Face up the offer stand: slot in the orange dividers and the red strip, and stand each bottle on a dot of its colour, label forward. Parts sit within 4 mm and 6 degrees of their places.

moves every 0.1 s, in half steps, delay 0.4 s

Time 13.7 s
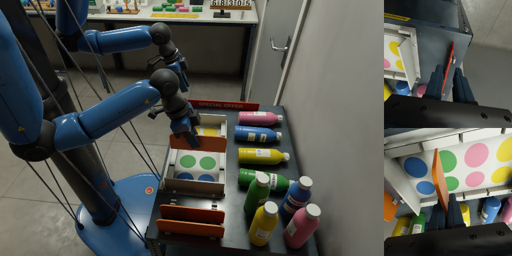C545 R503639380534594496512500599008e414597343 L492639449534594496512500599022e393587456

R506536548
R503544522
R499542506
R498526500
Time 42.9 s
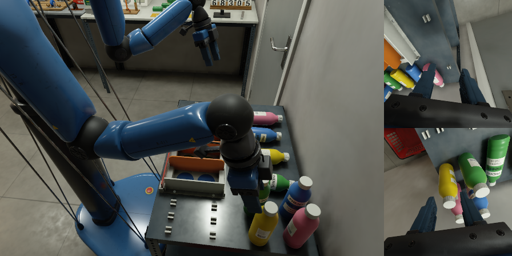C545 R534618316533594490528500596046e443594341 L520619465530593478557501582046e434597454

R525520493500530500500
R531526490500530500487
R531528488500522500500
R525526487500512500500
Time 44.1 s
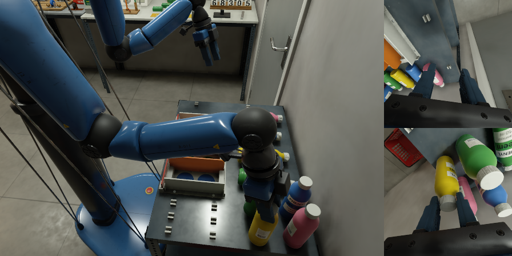C545 R543626313529594482552500585028e450592340 L520619465530593478557501582046e434597454

hold
R500468500500488500500
R498432502500476500500
R495410505500468498500
R481412510500464500500
R458432523498462500500
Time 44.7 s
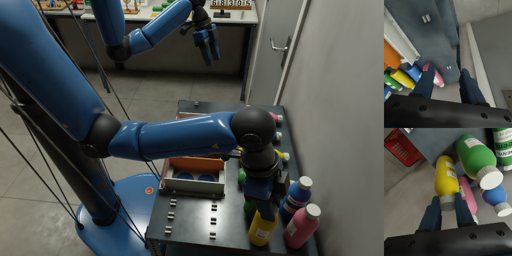C545 R543626313529594482551500586028e450592340 L520619465530593478557501582046e434597454

R440458537498462498500
R432480556500462498500
R436492574500462500500
R450498590500462500500
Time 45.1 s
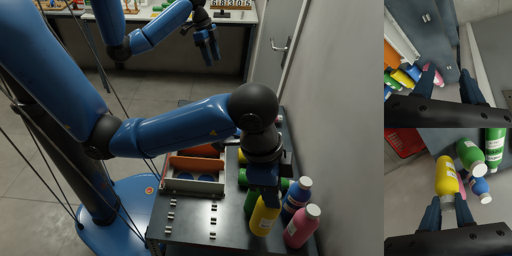C545 R540608314533594490529500596028e451591338 L520619465530593478557501582046e434597454

R462500603500462500500
R466500607500462502500
R468500606502462502500
R468498606502462500500
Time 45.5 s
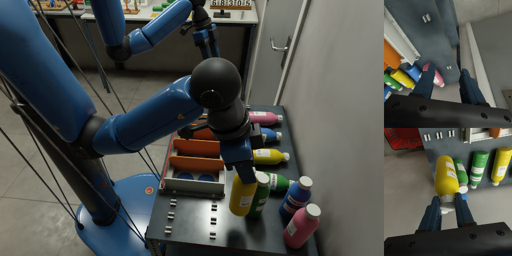C545 R526604328535594499500501600028e440595343 L520619465530593478557501582046e434597454

R467498609502462500500
R466498607500462500500
R466500607500462500500
R466498607502462500500
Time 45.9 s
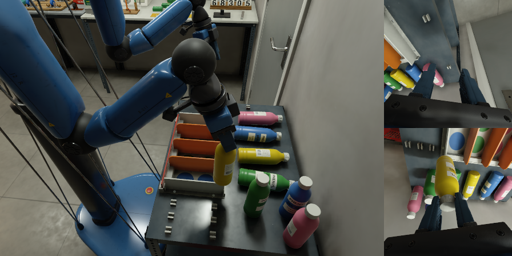C545 R519605351533594509472500596028e434596347 L520619465530593478557501582046e434597454

R466498607502460500500
R466498607502460500500
R467498609502462500500
R466498607500462500500
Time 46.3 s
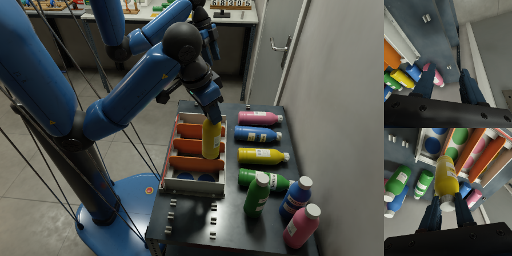C545 R512605374529594518446501584028e431596349 L520619465530593478557501582046e434597454

R468498602500464500500
R474498584502470500500
R481498561502478500500
R490498533500488500500
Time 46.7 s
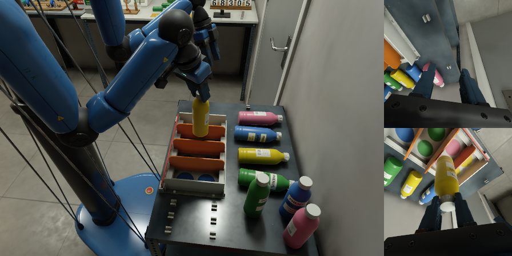C545 R504605397523594526424500565028e433596353 L520619465530593478557501582046e434597454

hold
hold
hold
R500530500502494500500
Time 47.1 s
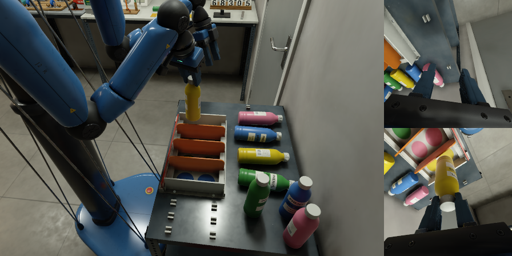C545 R499605413517594530413500549028e436595357 L520619465530593478557501582046e434597454

R500562500502486500500
R498572498500484500500
R500564496500486500500
R500546498500490500500
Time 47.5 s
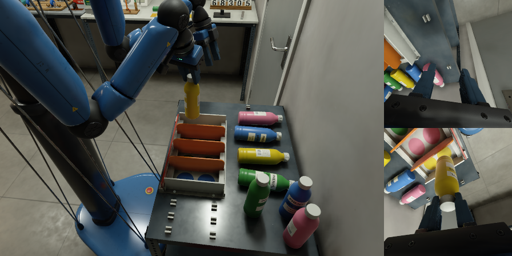C545 R499606413517594530412500548028e435595356 L520619465530593478557501582046e434597454

R498528500
R498518500
R500518500500500500518
R500512500
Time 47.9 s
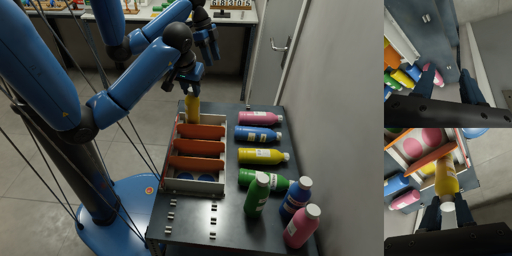C545 R499621413513594532407500538028e430596353 L520619465530593478557501582046e434597454

hold
hold
hold
L500500500
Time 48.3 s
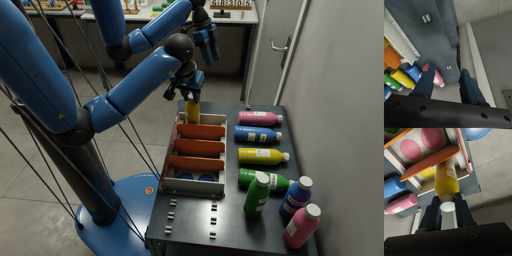C545 R499625413513594533407500537028e429596352 L520619465530593478557501582046e434597454

hold
hold
R506474485500498500500
R514452466
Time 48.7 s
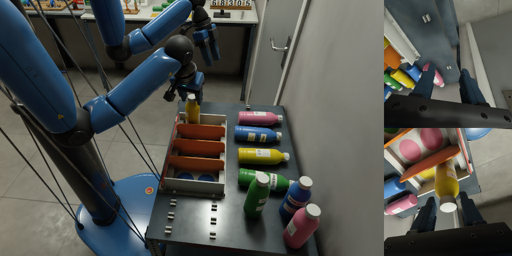C545 R499626413513594532407500537046e429597352 L520619465530593478557501582046e434597454

R525460443502498500500
R537482421502498500500
R542494408502498500500
R541498407502496500500
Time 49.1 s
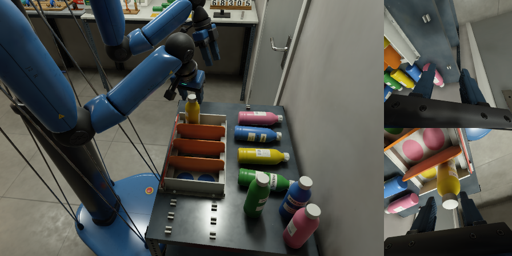C545 R501620410513594533407500536046e430596352 L520619465530593478557501582046e434597454

R539500407
R540500409500498498500
R542500408500498498500
R542500408500498500500
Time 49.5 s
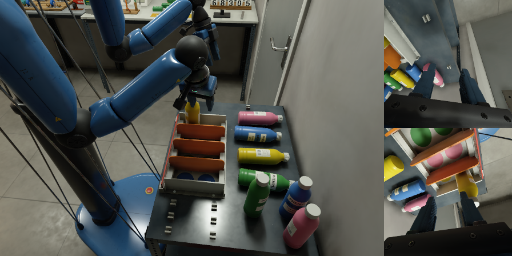C545 R509618391512593535406499534046e432596350 L520619465530593478557501582046e434597454

R542500408500498500500
R542500408500498498500
R542500408500498498500
R542500408502498500500
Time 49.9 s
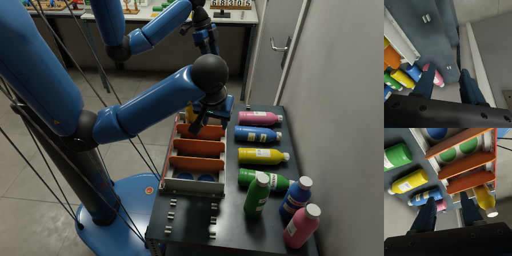C545 R518618371512592536405499532046e438595347 L520619465530593478557501582046e434597454

R542498408
R540498409500498500500
R540500409500498498500
R538500413500498498500
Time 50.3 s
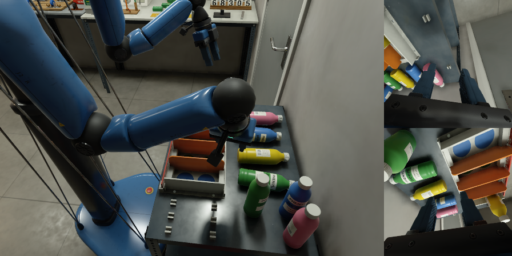C545 R527618350512592538405500531046e447593342 L520619465530593478557501582046e434597454

R532498430
R522498451
R511500475500500500500
hold
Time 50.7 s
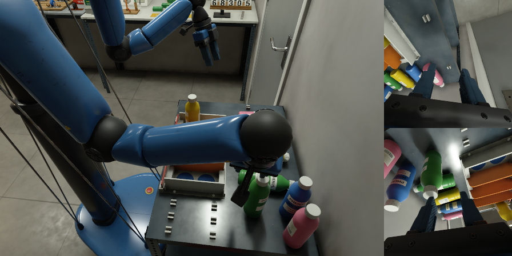C545 R535618333512591539404500529046e455590336 L520619465530593478557501582046e434597454

hold
hold
hold
hold
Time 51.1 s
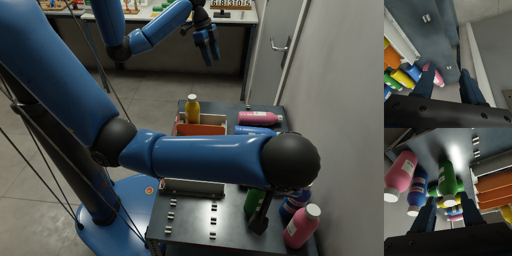C545 R539618324511591539404500529046e461586330 L520619465530593478557501582046e434597454

R504512516
R510524531
R510528533
R507524529500500500487
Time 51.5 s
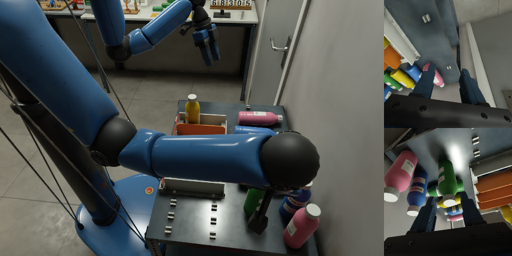C545 R539618324512591539404500529046e461586330 L520619465530593478557501582046e434597454

R507522523
R506520519
R503512510
hold
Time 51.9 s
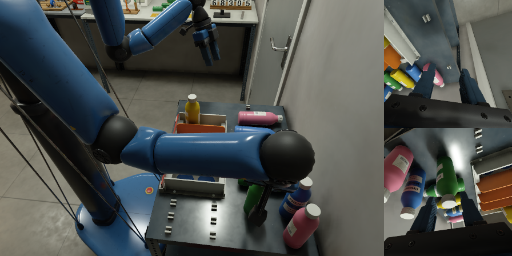C545 R541623330511591539404500529046e461587333 L520619465530593478557501582046e434597454

hold
R498498500500500500467
hold
hold
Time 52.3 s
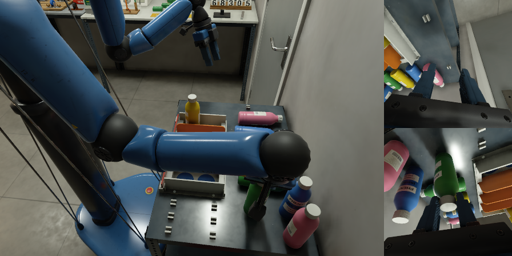C545 R542626333511591539404500529033e460587334 L520619465530593478557501582046e434597454

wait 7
R500480500500510500500
R500460502500522500500
R500448502500530498500
R498442502500534500500
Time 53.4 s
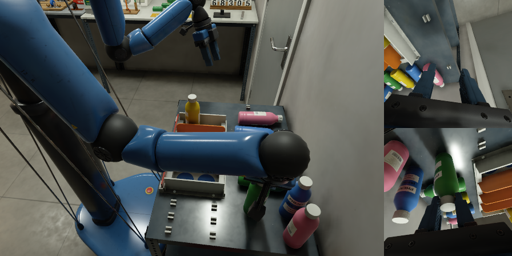C545 R542626333511591539404500529028e460587334 L520619465530593478557501582046e434597454

R493444507500536500500
R487450512500536500500
R482458516500536500500
R477464523500534500500
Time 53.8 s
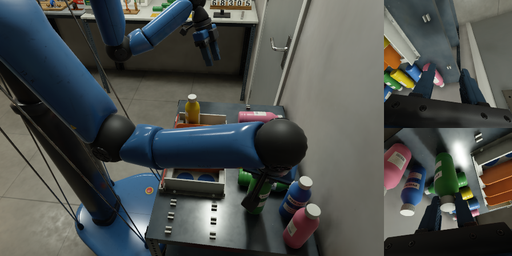C545 R542618333518591536411500545028e458588335 L520619465530593478557501582046e434597454

R466474532500534500500
R456480539500536500500
R449488548500536500500
R442494555502534500500
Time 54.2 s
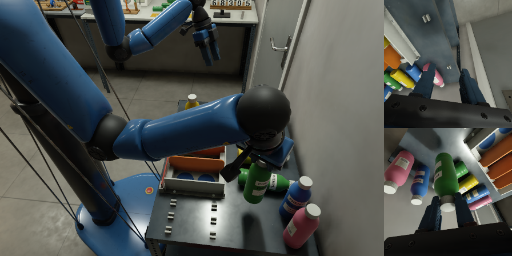C545 R539608336527592529427500568028e453591338 L520619465530593478557501582046e434597454

R438498558502534500500
R436500556500536500500
R436500556500536500500
R438498558502536500500
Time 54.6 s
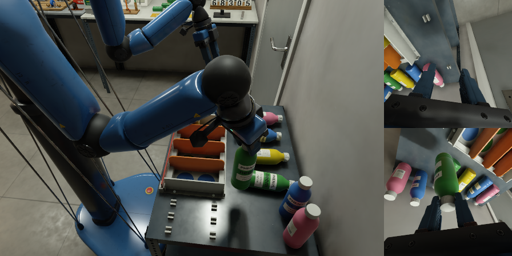C545 R529604345534592520448501585028e441595344 L520619465530593478557501582046e434597454

R438498558502534500500
R436498558500534500500
R438500556500536500500
R440500553502534500500
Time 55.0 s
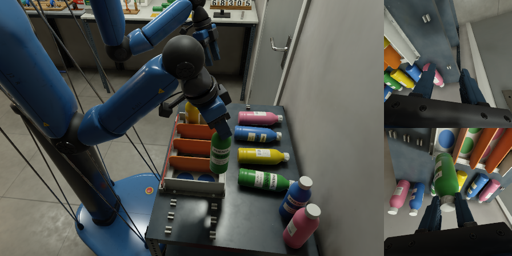C545 R515604358539592510473501596028e426597347 L520619465530593478557501582046e434597454

R451498544502526502500
R466498532502520502500
R484500516
hold
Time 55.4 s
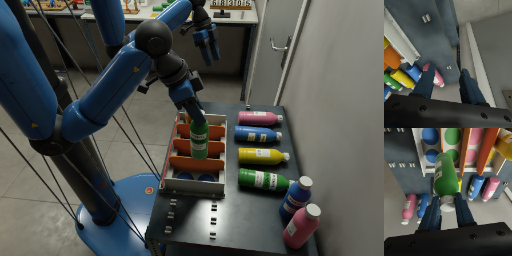C545 R502604370541591499500501600028e417597345 L520619465530593478557501582046e434597454

R500498500500500500500
hold
R500500500500502500500
R500508500500512500500
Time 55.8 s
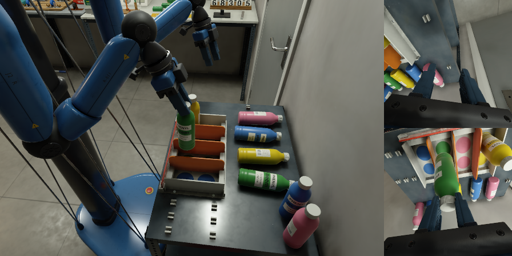C545 R495604376540592495511500599028e417597344 L520619465530593478557501582046e434597454

R500518500500522500500
R498526500500530500500
R498530498500536500500
R500530498500538500500
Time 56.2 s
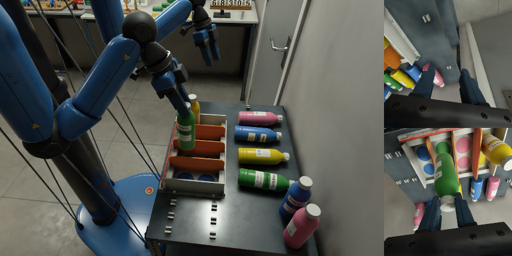C545 R496605376540592494516500599028e417597344 L520619465530593478557501582046e434597454

R500530498500538500500
R498530500500536500500
R498530500500536500500
R500528500500532500500
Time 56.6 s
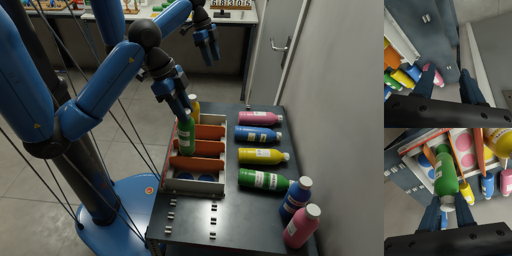C545 R495612376537592484540500592028e417597344 L520619465530593478557501582046e434597454

R500524500500528500500
R498522500500520500500
R498520500500512500500
R498518500500506500500
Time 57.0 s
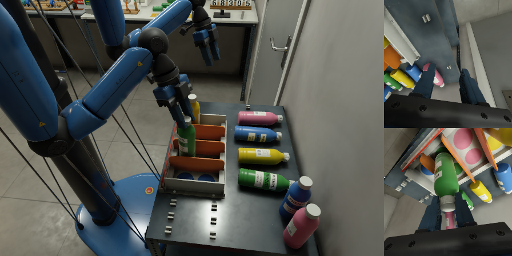C545 R495619375531592474563500577028e419597345 L520619465530593478557501582046e434597454

R500516500500502500518
R500510500
hold
R498500500500500500500
